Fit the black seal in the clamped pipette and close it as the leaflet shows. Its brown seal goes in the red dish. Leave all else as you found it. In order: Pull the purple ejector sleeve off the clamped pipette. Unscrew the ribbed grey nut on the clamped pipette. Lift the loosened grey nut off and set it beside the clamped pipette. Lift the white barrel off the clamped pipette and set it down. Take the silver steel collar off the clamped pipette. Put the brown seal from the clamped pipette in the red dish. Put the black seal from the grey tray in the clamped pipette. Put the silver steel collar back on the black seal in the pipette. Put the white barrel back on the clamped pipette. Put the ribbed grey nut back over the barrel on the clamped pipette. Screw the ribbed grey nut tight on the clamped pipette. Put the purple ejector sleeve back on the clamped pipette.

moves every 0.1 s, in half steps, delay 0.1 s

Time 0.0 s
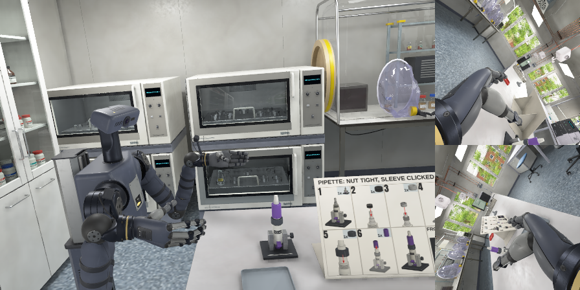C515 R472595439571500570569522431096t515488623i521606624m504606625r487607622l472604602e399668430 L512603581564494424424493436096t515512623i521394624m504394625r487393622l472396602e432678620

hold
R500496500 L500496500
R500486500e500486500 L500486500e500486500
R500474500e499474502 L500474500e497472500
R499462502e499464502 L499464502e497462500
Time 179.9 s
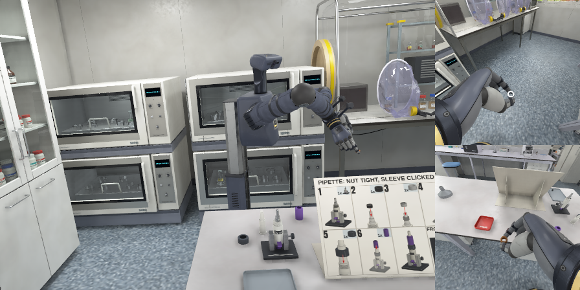C515 R646610590553584487476501403005t516532624i517559626m507545562r490543556l478542551e581540566 L673608678544584467440500420005t516467624i516440625m507455562r490457556l478458551e659563748

R538546436500492503500t501511497i501490497 Lt501490497i501509497
R544550428500492500500t500510497e485550474 Lt500491497
R546552427499492502500e487552475 Lt500491498
R546554427500490503500t499509498i501490497e487552480 Lt500492498i501508498
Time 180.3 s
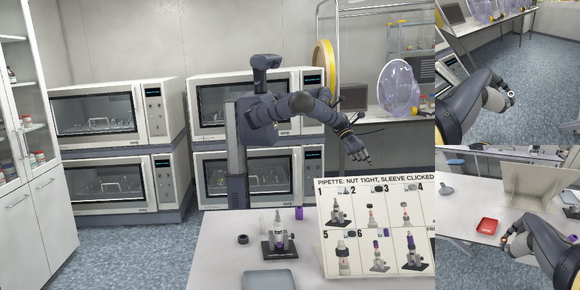C515 R656622574552585491482500402006t517532624i516560626m507545562r490543556l478542551e578550560 L673607678544584467440500420005t517468624i516440625m507455562r490457556l478458551e659563749

R546554427499490502500e492554484
R544552425500490500500e496542489
R547550425500490500500
R546552427499490502500i501491497
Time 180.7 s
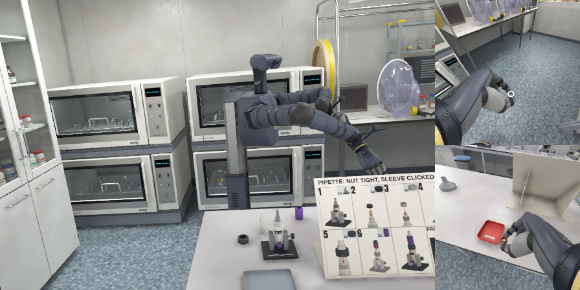C515 R665632560551586495489500401006t516532624i515560626m507545562r490543556l478542551e577558558 L673607678544584467440500420006t517468624i515440626m507455562r490457556l478458551e659563749

R545550431499492502500 Lt499492498
R538542441500492500500
R529530455500494500500t500509497
R518518473
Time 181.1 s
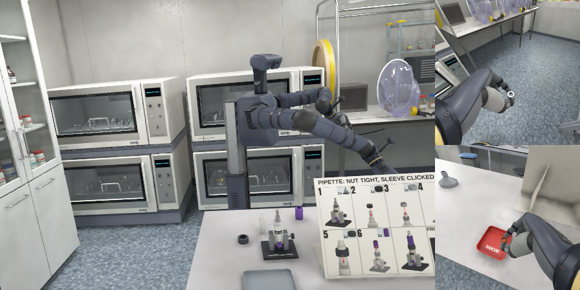C515 R674642545550587498495500400006t516532624i516560626m507545562r490543556l478542551e580564559 L673608678544584467440500420006t515468624i515440626m507455562r490457556l478458551e659563749

R506506492
hold
hold
R503502500
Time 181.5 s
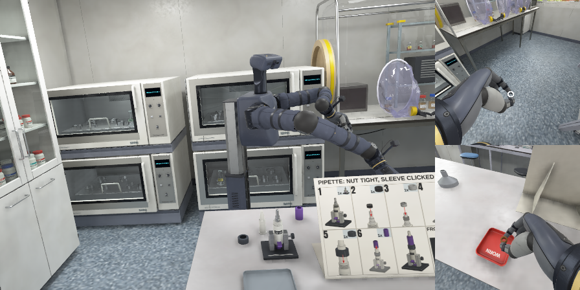C515 R675644543550587498495500400006t516532624i516560626m507545562r490543556l478542551e582566560 L673608678544584467440500420006t515468624i515440626m507455562r490457556l478458551e659563749

R517516498500498507500
R534532495502498514500t500506499i501493498m500499501r500500501
R541542496502500517500t500504499i501495498m500499503r500499502l501499502
R540544497500500517500m500499504r500499503
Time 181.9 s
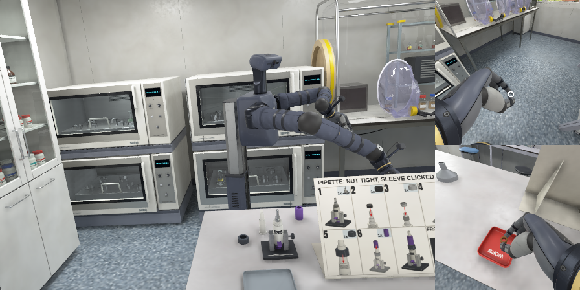C515 R681650542542591499496501400006t515531624i516560626m507545563r490543557l478542551e590570565 L673607678544584467440500420006t515468624i515440626m507455562r490457556l478458551e659563748

R527542498499500512500t500506499l501499502
R511538498i501494498
R500528500t501507498i501493498
R497520500m500500499
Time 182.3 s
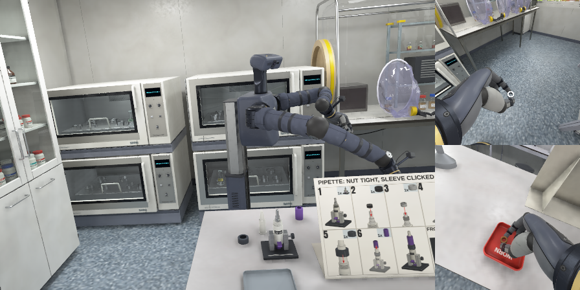C515 R685659542537593499496500400006t515531625i516560625m507544566r490542559l479541553e596576570 L673608678544584467440500420006t515468624i515440626m507455562r490457556l478458551e659563748

R500510500r500500499
hold
hold
hold
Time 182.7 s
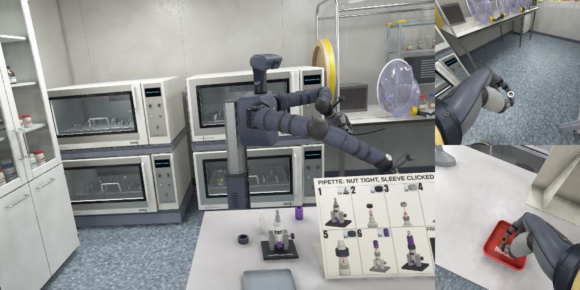C515 R685660542538593499496500400005t516532624i516560625m507544565r490542558l479541553e597577571 L673608678544584467440500420006t515468624i515440626m507455562r490457556l478458551e659563748

Rt500505499i501495499
Rt500502500i500498500
Rt500499500i500501500
Rt500498500i500502500
Rt500497500i500503500
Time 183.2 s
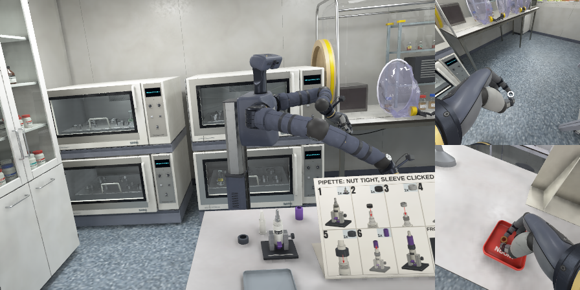C515 R685660542538593499496500400007t516530624i516561626m507544565r490542558l479541553e597577570 L673608678544584467440500420006t515468624i515440626m507455562r490457556l478458551e659563749

Rt500496500i499504500
Rt500490500i499509500m500500502r500500502l500499502
Rt499490500m500500504r500500504
Rt500494500i500508499m500500504
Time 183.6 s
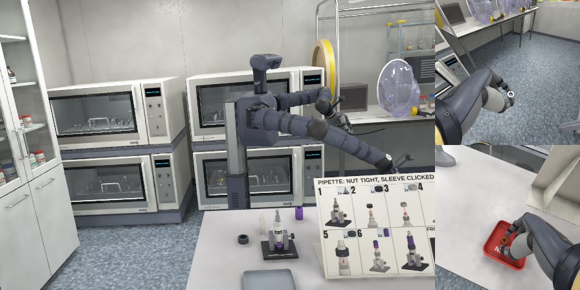C515 R685660542538593499496500400017t515524624i515567626m507544566r490542559l479540554e597577570 L673608678544584467440500420006t515468624i515440626m507455562r490457556l478458551e659563749

Rt500501500i500505499m499501504r500500503l500500502
R500496500i500502500m499499505
R500474500i500499500r500500502l500500502
R494450501m500500502r500500502l500500502
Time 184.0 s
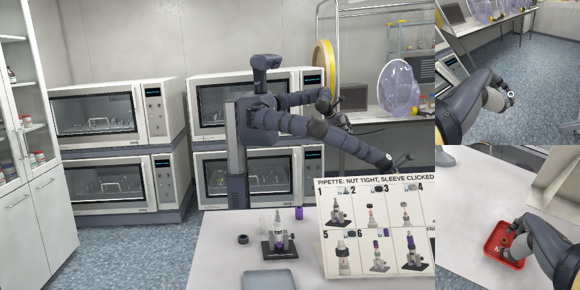C515 R684659542538593499496500400021t515522624i515574625m506544572r490542563l478540556e596577570 L673608678544584467440500420006t515468624i515440626m507455562r490457556l478458551e659563749

R476440505500504500500i500498500m500500501
R456438509500510497500r500499501e455462463
R433440512499516494500m500500501r500499501l501500501e440464457
R416444514499520494500
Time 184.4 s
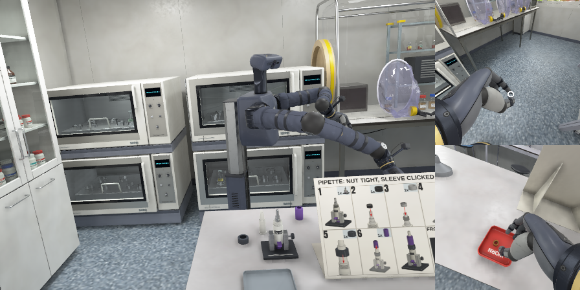C515 R675644544540592495489500401020t515523624i515572625m506543574r490541565l478540558e587567562 L673608678544584467440500420006t515468624i515440626m507455562r490457556l478458551e659563749

R411446518499520494500
R410446520499520494500l500499501
R408446518498520496500
R408446518498520496500
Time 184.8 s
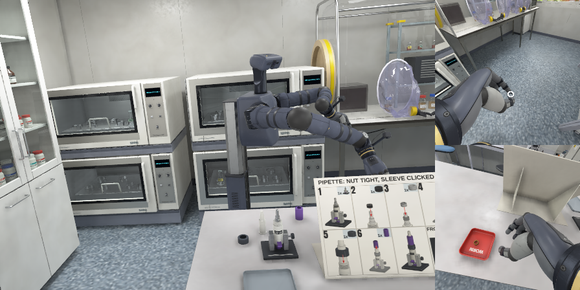C515 R656632548543590488474499403020t515522624i515572625m506543574r490540566l479539560e571561555 L673608678544584467440500420006t515468624i515440626m507455562r490457556l478458551e659563749

R411446518499522494500
R411446518499522494500
R411446518496520495500
R411448518496520495500e440492490
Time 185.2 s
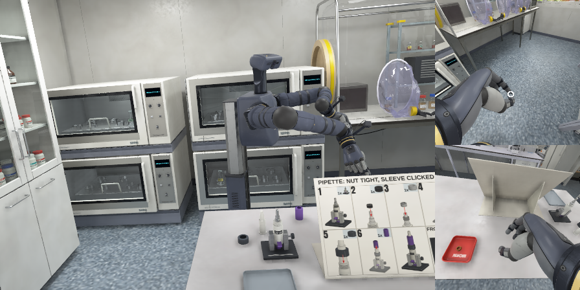C515 R639621551544588481461499408020t515522624i515572625m506543574r490540566l478539560e560559552 L673608678544584467440500420006t515468624i515440626m507455562r490457556l478458551e659563749

R411448518499522494500e440492492
R417450517499520494500
R435460513500516497500
R454474508498512499500
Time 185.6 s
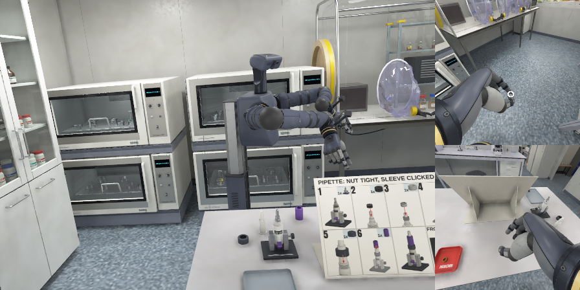C515 R619609555545585473447500415020t515522624i515572625m506543574r490540566l478539560e544558550 L673607678544584467440500420006t515468624i515440626m507455562r490457556l478458551e659563749

R476488505e487494500
R494496501
hold
R500500500
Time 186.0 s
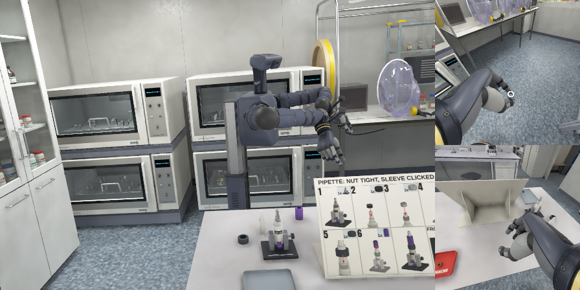C515 R616608555544585471445500416020t515522624i515572625m506543574r490540566l478539560e542557550 L673607678544584467440500420006t515468624i515440626m507455562r490457556l478458551e659563749

hold
B498500503
B494500507
B490500513
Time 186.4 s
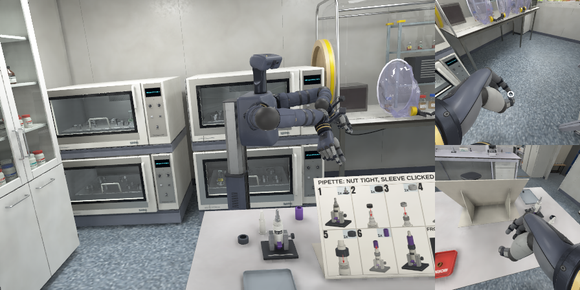C515 R616608556544585471445500416020t515522624i515572625m506543574r490540566l478539560e542557550 L673608679544584468440500420006t515468624i515440626m507455562r490457556l478458551e658563749

B486500518
B481500523
L498498503 B477499528
R499498502 B474499533
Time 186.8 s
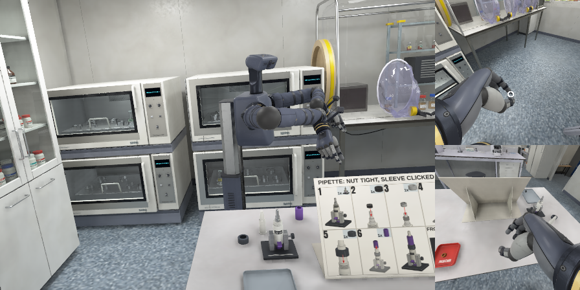C515 R617608562546585474450500413020t515522624i515572625m506543574r490540566l478539560e544557552 L667608689546584470445500417006t515468624i515440626m507455562r490457556l478458551e649563756

B470499536
B466499540
B462498546
L496498502 B459498551
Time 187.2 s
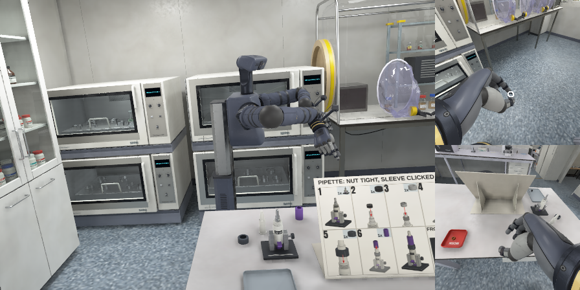C515 R619608576549585479461500408020t515522624i515572625m506543574r490540566l478539560e547557556 L653608707549584476455500411006t515468624i515440626m507455562r490457556l478458551e629563772

R498498503 B456498554
B452498557
B449497562
B447497566
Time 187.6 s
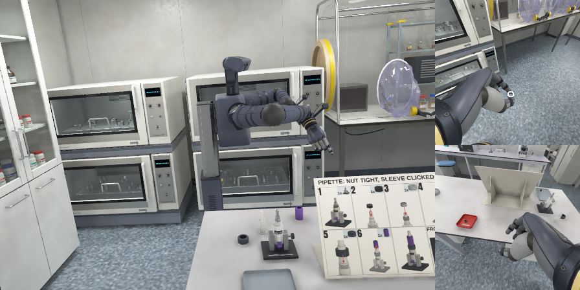C515 R617608599552585489480500402020t515522624i515572625m506543574r490540566l478539560e551557566 L624608734553584486474500403006t515468624i515440626m507455562r490457556l478458551e584563794

B444496568
B442496571
R498500499 B440496573
B438496575
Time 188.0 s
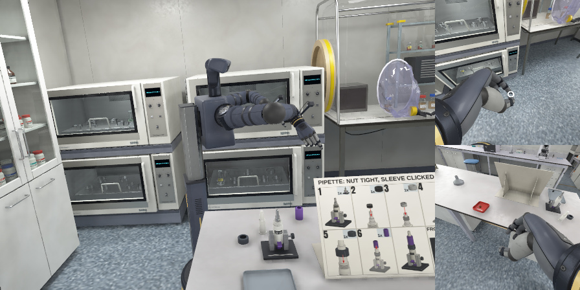C515 R610608623553585501502500400020t515522624i515572625m506543574r490540566l478539560e553557577 L588608757555584498496500400006t515468624i515440626m507455562r490457556l478458551e536563806

L498498499 B436495578
R498500499 B434495580
B433495580
B432495582
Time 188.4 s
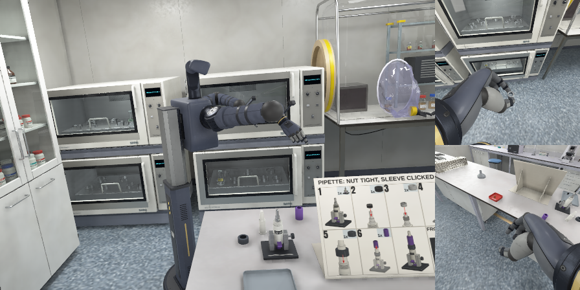C515 R598608645552585512523500403020t515522624i515572625m506543574r490540566l478539560e553557586 L547608771554584509517500401006t515468624i515440626m507455562r490457556l478458551e493563808

B432494584
B431494584
B431494582
L500500497 B431494582
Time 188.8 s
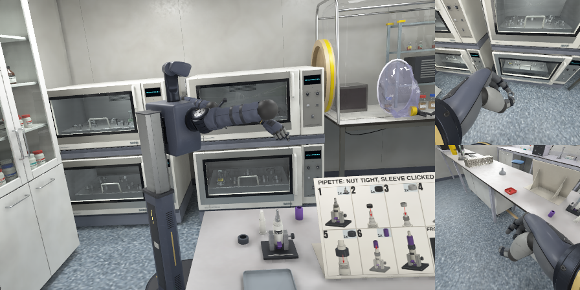C515 R578608667547585525548500412020t515522624i515572625m506543574r490540566l478539560e550557598 L496608775550584523542500409006t515468624i515440626m507455562r490457556l478458551e434563798

B431494583
B432494582
B433494581
B434494579
